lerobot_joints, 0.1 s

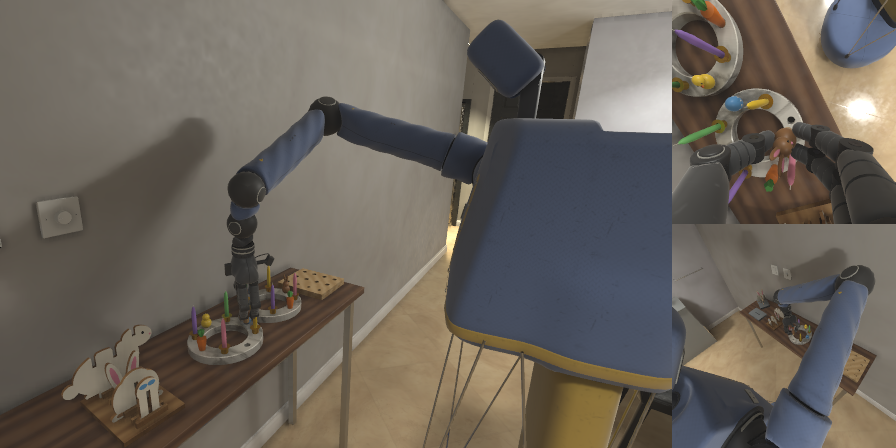R joints 107 1 -117 97 -68 10 45, 710 139 137, 7 -10 -99, -75 65 -12, 19, tips 0 -22 177, 15 20 178, -15 19 178. Torso joints 747. Base. Camera 138 944 659, 34 -90 -26, -93 -36 3
{"j1.pos": 106.7, "j2.pos": 0.9, "j3.pos": -116.5, "j4.pos": 96.6, "j5.pos": -68.1, "j6.pos": 9.8, "j7.pos": 45.2, "grip.pos": 13, "thumb_x.pos": 0.0, "thumb_y.pos": -22.3, "thumb_z.pos": 176.6, "index_x.pos": 15.2, "index_y.pos": 19.9, "index_z.pos": 178.1, "middle_x.pos": -15.2, "middle_y.pos": 19.1, "middle_z.pos": 178.1, "t1.pos": 746.8, "forward.pos": 0.0, "left.pos": 0.0, "turn_left.pos": 0.0}

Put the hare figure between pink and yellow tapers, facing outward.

{"j1.pos": 104.3, "j2.pos": 0.5, "j3.pos": -118.3, "j4.pos": 95.8, "j5.pos": -66.0, "j6.pos": 7.5, "j7.pos": 45.1, "grip.pos": 3, "thumb_x.pos": 0.0, "thumb_y.pos": -16.8, "thumb_z.pos": 174.9, "index_x.pos": 15.2, "index_y.pos": 16.0, "index_z.pos": 177.1, "middle_x.pos": -15.2, "middle_y.pos": 14.7, "middle_z.pos": 176.6, "t1.pos": 747.3, "forward.pos": 0.0, "left.pos": 0.1, "turn_left.pos": 0.0}
